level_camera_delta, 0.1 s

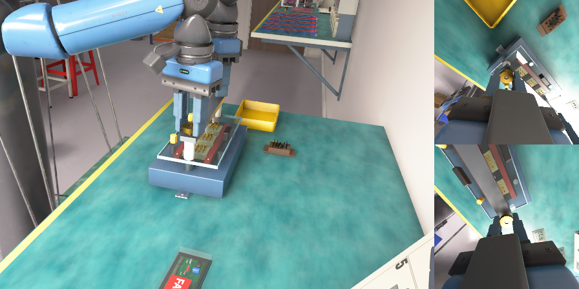R -30 293 644, 0 100 -1, 88 0 -48, 27. L 22 292 861, 0 100 0, 38 0 -93, 29. Base. Camera 425, 3 45 89, 100 -6 0

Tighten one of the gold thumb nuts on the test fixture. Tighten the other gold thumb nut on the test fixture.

R500499500500554499473 L501500500500555500471 B500500500
